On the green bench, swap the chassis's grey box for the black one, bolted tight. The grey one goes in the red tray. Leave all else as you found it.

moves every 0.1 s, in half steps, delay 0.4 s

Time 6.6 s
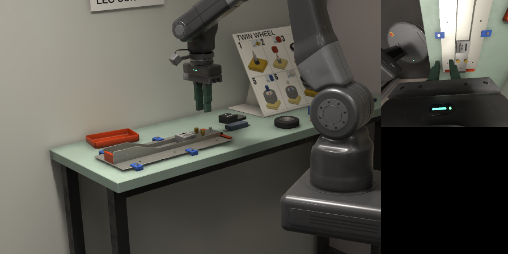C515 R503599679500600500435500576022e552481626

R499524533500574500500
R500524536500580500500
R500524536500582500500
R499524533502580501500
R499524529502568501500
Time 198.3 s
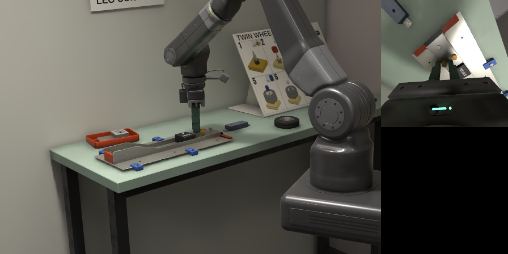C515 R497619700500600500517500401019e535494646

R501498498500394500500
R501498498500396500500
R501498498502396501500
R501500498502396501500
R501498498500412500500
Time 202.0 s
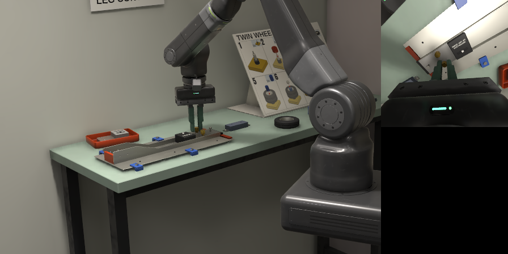C515 R498619700500600500400500493011e535494646

R501500498500606500500
R501500498500606500500
R501500498500606500500
R501500498500602500500
R501500498500588500500
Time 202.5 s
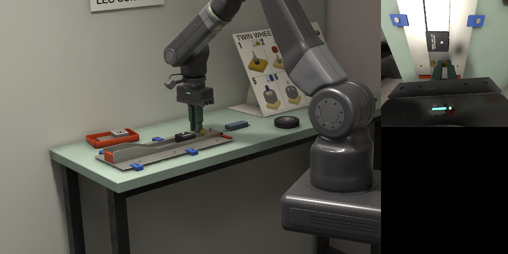C515 R498619700500600500440500580011e535494646

R501500498500568500510
R501500498500542500508
R501498498500518500500
R501498498500506500500
hold
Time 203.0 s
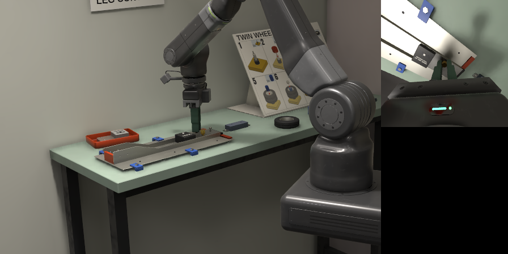C515 R498619700500600500529500596011e535494646

hold
hold
hold
hold
hold
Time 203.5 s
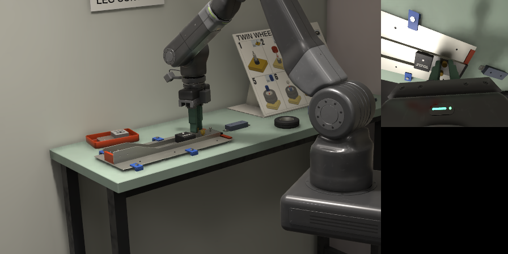C515 R498619700500600500548500588019e535494646

R503500499
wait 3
R500498500500456500500
R500498500500410500500
R501498498500396500500
R501500498500396500500
R501500498500394500500
R501498498500394500500
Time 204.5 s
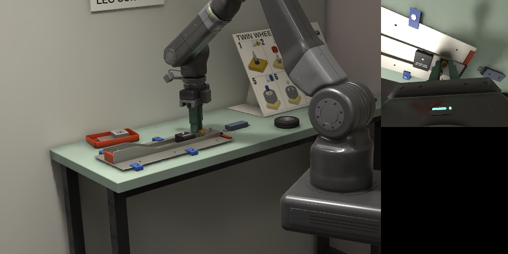C515 R498619700500600500536500593019e535494647

R501498498500394500500
R501498498500394500500
R501498498500394500500
R501498498500394500500
R503498499500396500500
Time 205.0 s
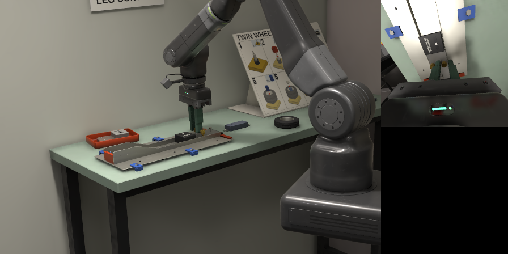C515 R498619700501600500450500587019e535494647

R503498499500396500500
R501500498500394500500
R501500498500394500500
R501498498500394500500
R501498498500394500500
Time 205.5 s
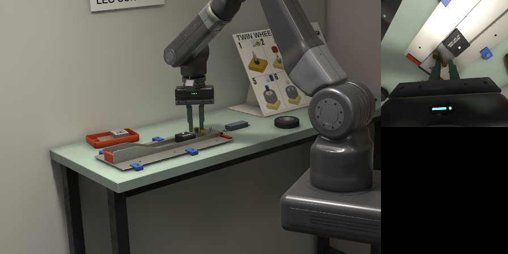C515 R498619700500600501400500495019e535494646

R501498498500394500500
R501498498500396500500
R501498498500396500500
R501498498500394500500
R501500498500394500500
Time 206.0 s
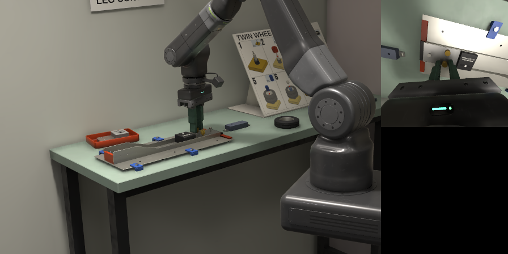C515 R498619700500600500450500413019e535494647

R501500498500394500500
R501498498500394500500
R501498498500394500500
R503498499502394501500
R503498499502396501500
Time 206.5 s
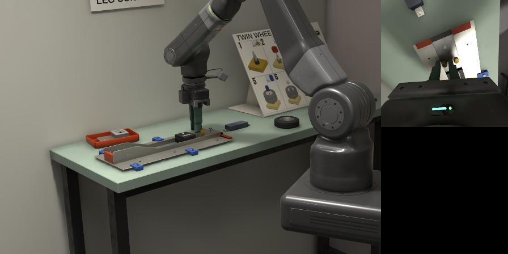C515 R498619700500600500545500411019e535494647

R501498498500396500500
R501500498500398500500
R501500498500412500500
R501498498500430500481
R501498498500458500500
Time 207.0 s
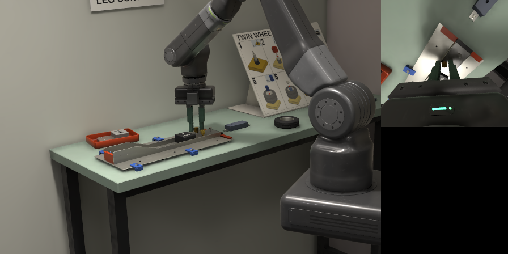C515 R498619700500600500599500490019e535494647

R501498498500482500500
hold
hold
R503498499500500500500
hold
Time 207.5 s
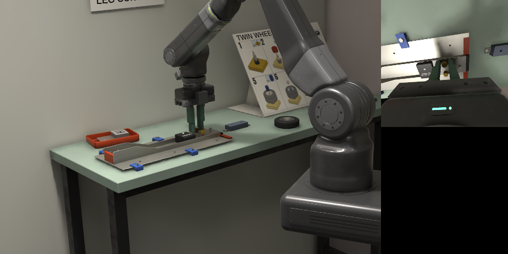C515 R498619700500600500582500558019e535494647

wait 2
R501498498500544500500
R501498498500588500500
R501498498500604500500
R501498498500606500500
R501498498500606500500
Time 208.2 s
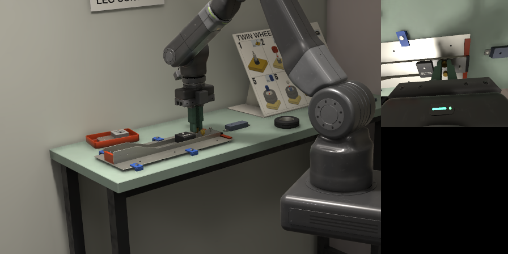C515 R498619700500600500580500560011e535494647

R501498498500606500500
R501498498500606500500
R501498498500604500500
R501498498500604500500
R501498498500606500500
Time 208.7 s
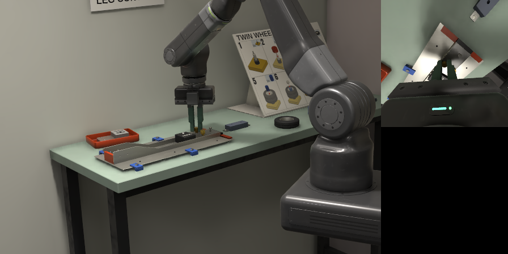C515 R498619700500600499596500472011e535494647

R500498500500606500500
R500498500500606500500
R500498500500606500500
R500498500500606500500
R500498500500606500500
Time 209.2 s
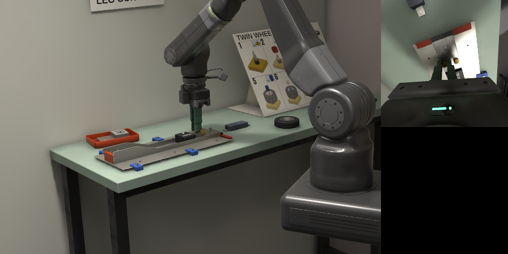C515 R498619700500600500529500404011e535494647

R500498500500606500500
R500498500500604500500
R500498500500604500500
R502498501500606500500
R502498501500606500500
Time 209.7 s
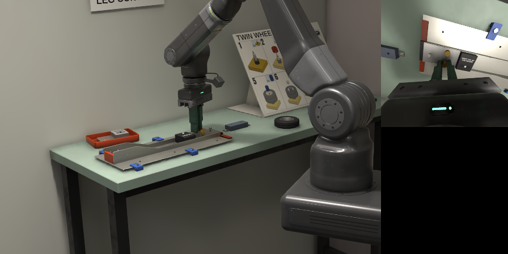C515 R498619700500600500435500424011e535494647

R502498501500606500500
R502498501500606500500
R502498501500606500500
R502498501500604500500
R502498501500604500500
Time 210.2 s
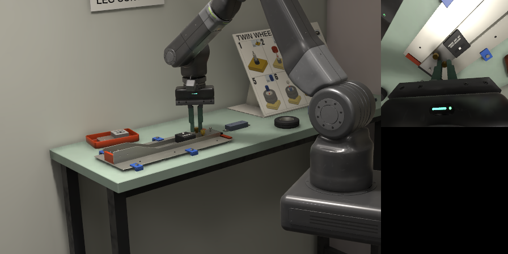C515 R498619700500600500401500513011e535494646

R502500501500606500500
R503498499500606500500
R503498499500602500500
R503498499500588500500
R503498499500570500510
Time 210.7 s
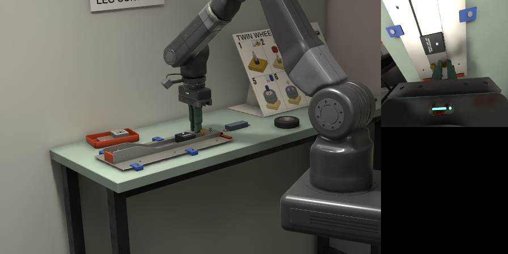C515 R498619700500600500456500590011e535494646

R503498499500542500508
R503498499500518500500
hold
hold
R501500498500500500500
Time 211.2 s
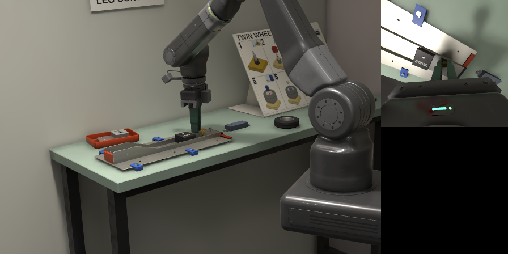C515 R498619700500600500540500592011e535494647

hold
hold
hold
R501498498500456500500
R501498498500412500500
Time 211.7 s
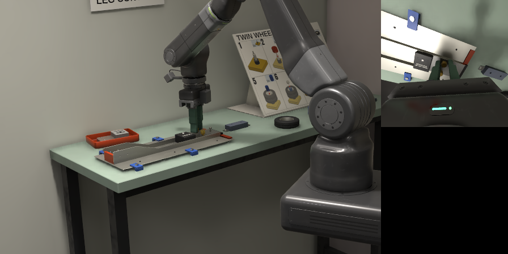C515 R498619700500600500548500588019e535494647

R501498498500396500500
R501498498500394500500
R501498498500394500500
R501498498500394500500
R501500498500394500500
R501500498500394500500
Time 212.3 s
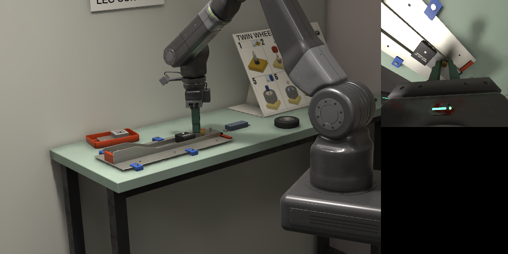C515 R498619700500600500498500600019e535494647

R501498498500394500500
R501498498500396500500
R503498499500396500500
R503498499500394500500
R501498498500394500500
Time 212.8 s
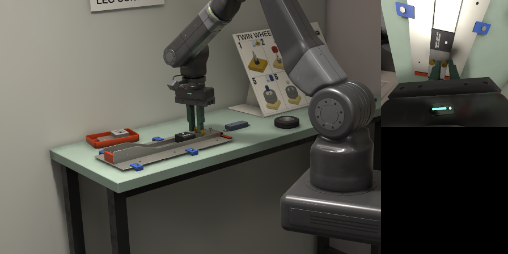C515 R498619700500600500415500552019e535494647

R501500498500394500500
R501500498500394500500
R501498498500394500500
R501498498500396500500
R501498498500396500500
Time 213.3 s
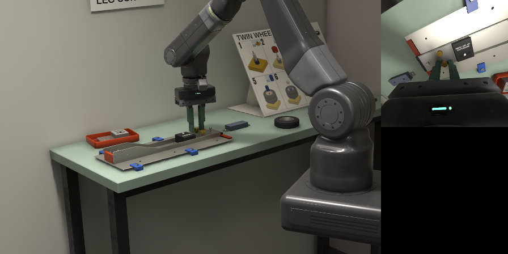C515 R498619700500600500410500457019e535494646

R501498498500394500500
R501498498500394500500
R501498498500394500500
R501498498500394500500
R501498498500394500500
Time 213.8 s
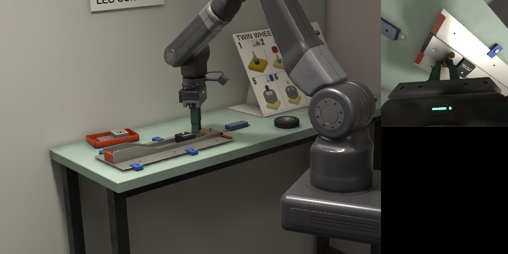C515 R498619700500600500487500401019e535494647

R501500498500394500500
R503500499502396501500
R503498499502396501500
R501498498500394500500
R501498498500396500500
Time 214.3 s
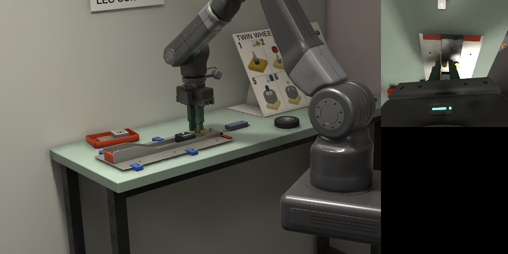C515 R498619700500600499577500436019e535494647

R501498498500412500500
R501498498500432500481
R501498498500458500500
R501500498500482500500
hold
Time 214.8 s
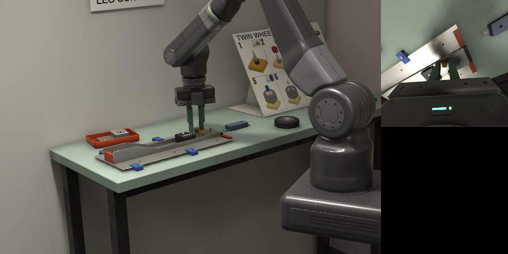C515 R498619700500600500596500529019e535494647

hold
R501498498500500500500
hold
hold
hold
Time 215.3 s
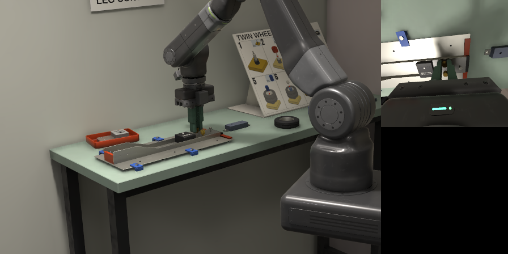C515 R498619700500600500580500560011e535494647

R501498498500544500500
R501498498500588500500
R501498498500604500500
R501498498500606500500
R501498498500606500500
R501498498500604500500
R501498498500604500500
R501498498500606500500
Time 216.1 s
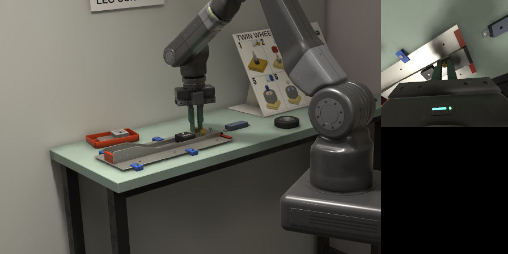C515 R498619700500600500599500512011e535494647

R501498498500606500500
R501498498500606500500
R501498498500606500500
R501498498500606500500
R501498498500606500500
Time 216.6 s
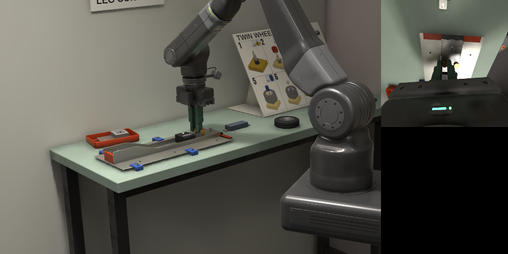C515 R498619700500600500564500423011e535494647

R500498500500606500500
R500498500500606500500
R500498500500604500500
R500498500500604500500
R500498500500606500500
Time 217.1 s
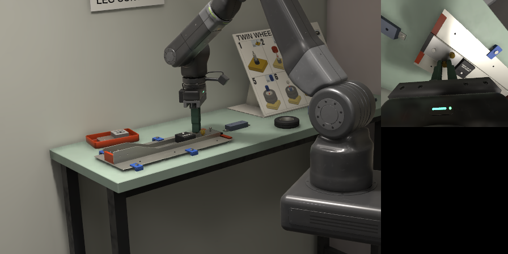C515 R498619700500600500470500405011e535494647

R500498500500606500500
R500498500500606500500
R502498501500606500500
R503500499500606500500
R503500499500606500500
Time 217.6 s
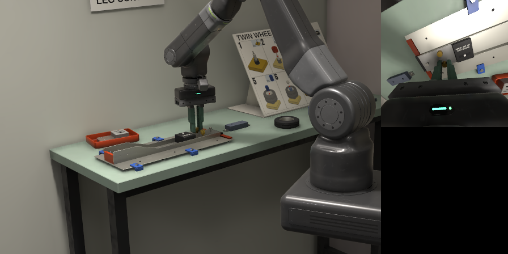C515 R498619700500600500404500473011e535494647

R503498499500604500500
R503500499500604500500
R503500499500606500500
R503500499500606500500
R503498499500602500500
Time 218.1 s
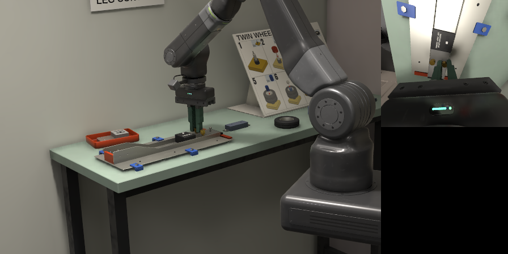C515 R498619700500600500425500567011e535494646

R503498499500588500500
R503498499500570500510
R503498499500542500508
R503498499500518500500
hold
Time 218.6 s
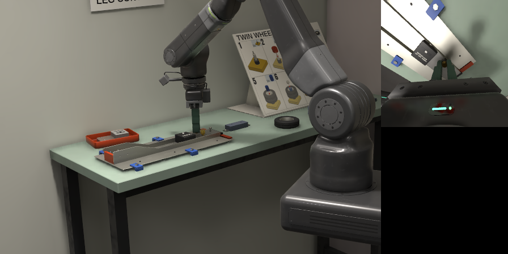C515 R498619700500600500514500599011e535494647

hold
R501500498500500500500
hold
hold
hold
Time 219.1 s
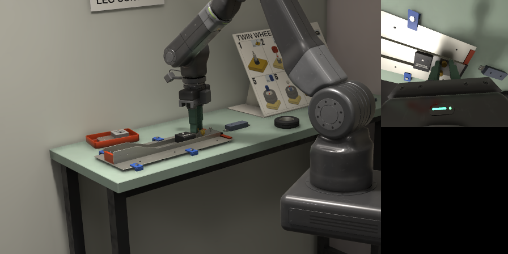C515 R498619700500600500548500588019e535494647

R501498498500454500500
R501498498500410500500
R501498498500394500500
R501498498500394500500
R501498498500392500500
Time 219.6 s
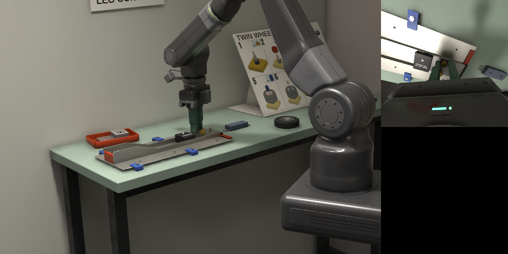C515 R498619700500600500548500588019e535495647

R501498498500392500500
R501498498500394500500
R501500498500394500500
R501500498500392500500
R501498498500392500500
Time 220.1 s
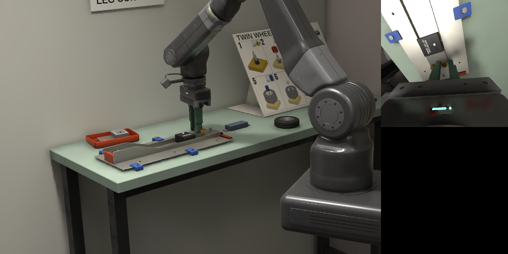C515 R498619700500600500448500586019e535494647

R501498498500392500500
R501498498500396500500
R501498498500412500500
R501498498500432500481
R501498498500458500500
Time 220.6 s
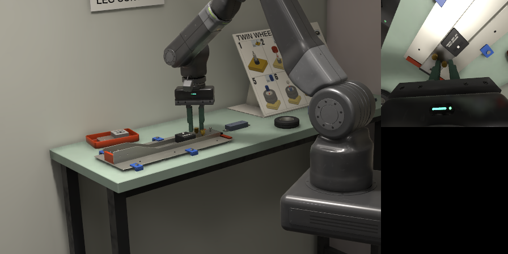C515 R498619700500600500400500502019e535494646

R501500498500482500500
R503500499500494500500
hold
R501498498
hold
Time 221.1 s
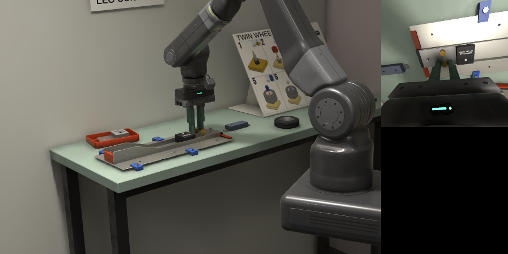C515 R498619700500600500419500442019e535494646

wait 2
R501498498500546500500
R501498498500590500500
R501498498500606500500
R501498498500606500500
R501498498500606500500
R501498498500608500500
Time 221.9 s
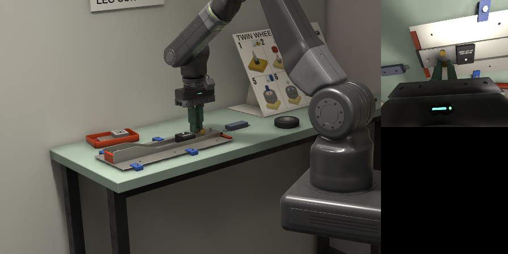C515 R498619700500600500412500452011e535494647

R501498498500608500500
R501498498500608500500
R501498498500608500500
R501498498500610500500
R501498498500610500500
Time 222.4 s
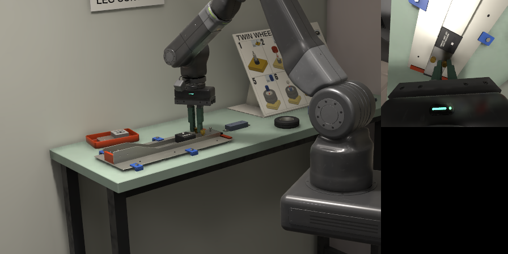C515 R498619700500600500408500539011e535494647

R501498498500606500500
R503500499500592500500
R503500499500570500500
R501500498500544500500
R501500498501522498500
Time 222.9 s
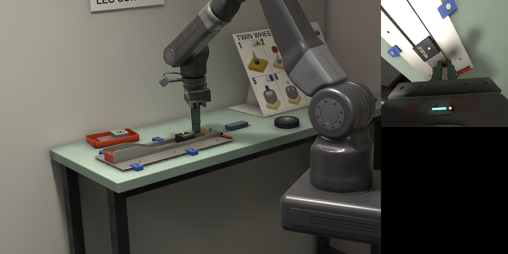C515 R498619700500600500494500600012e535495647

hold
hold
R501498498500502500510
R501498498500502500508
hold
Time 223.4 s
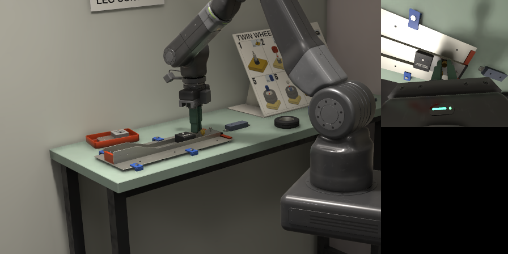C515 R498619700500600500547500589011e535495647

hold
hold
hold
hold
R501490498
R501478498500500500540
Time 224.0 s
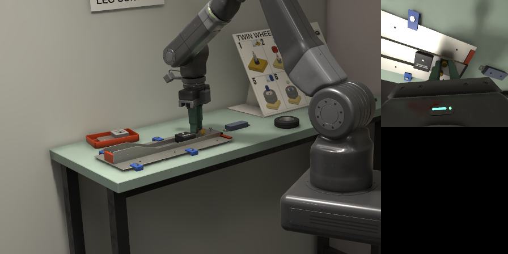C515 R498619700501600500548500588019e535495647

R504458496502500501540
R506444492502500501540
R514436480500500500540
R520434472500500500540
R524442469500500500537
R520456472
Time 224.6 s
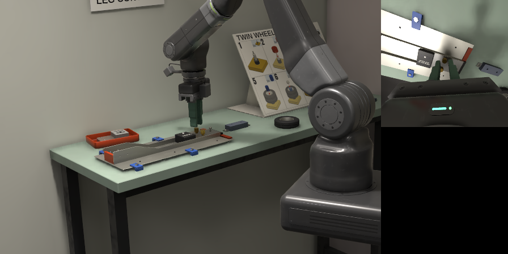C515 R498613700500600500548500588019e537492645

R514470480
R511482487
R505492494
hold
hold
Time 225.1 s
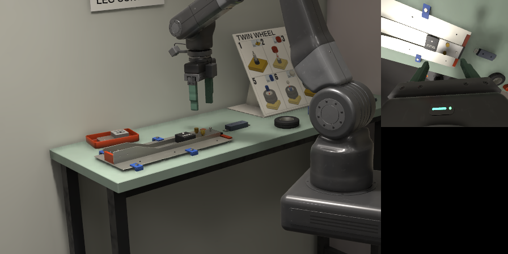C515 R502599694500600500548500588080e547485635

hold
hold
hold
hold
hold
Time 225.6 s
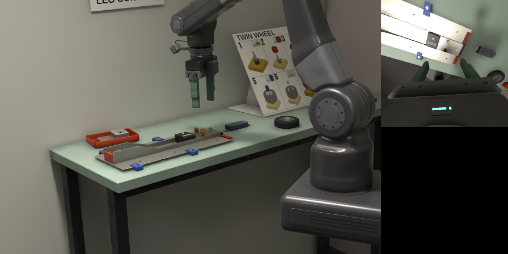C515 R504597692501600500548500588080e549483633

hold
hold
hold
hold
hold
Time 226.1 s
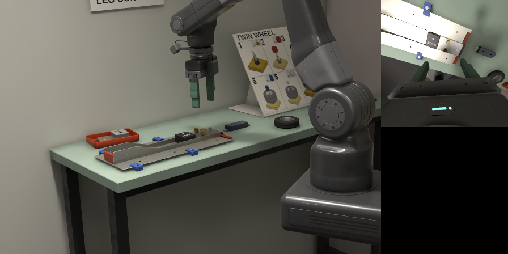C515 R504597692501600500548500588080e549483633

hold
hold
hold
hold
hold
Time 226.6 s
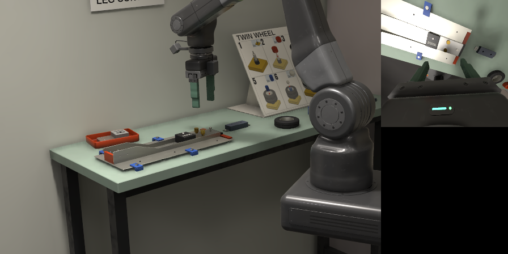C515 R504597692501600500548500588080e549483633

done
